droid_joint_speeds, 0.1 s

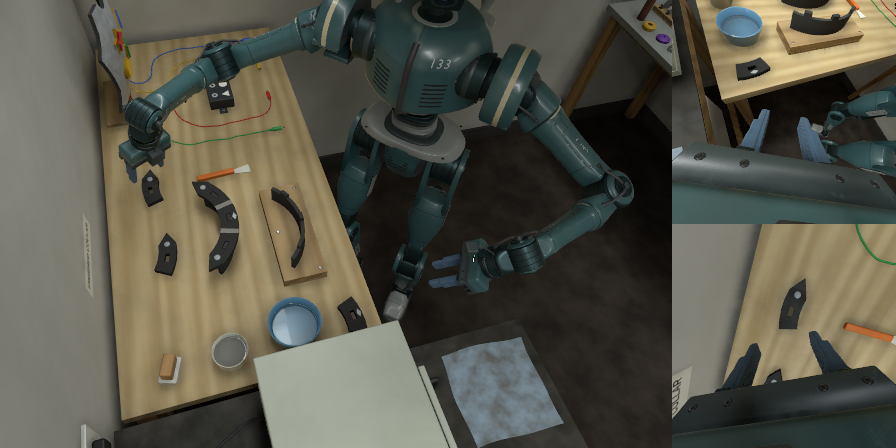R joints 51 53 -34 75 -133 104 107, 507 -502 140, 1 -24 -97, -97 22 -7, 68. L joints 12 64 -19 111 -80 66 -56, 411 241 126, 18 -69 -70, -97 -24 -1, 40. Torso joints 476. Base. Camera 1061 258 1139, -53 -23 -82, -47 88 6

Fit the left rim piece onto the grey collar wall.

[0.15, -0.15, -0.21, -0.53, -0.15, 0.03, 0.38, 0.38, 0.01, 0.00, 0.00, 0.00, 0.00, 0.01, 0.00, 0.63, -0.002, 0.000, 0.000, 0.00]
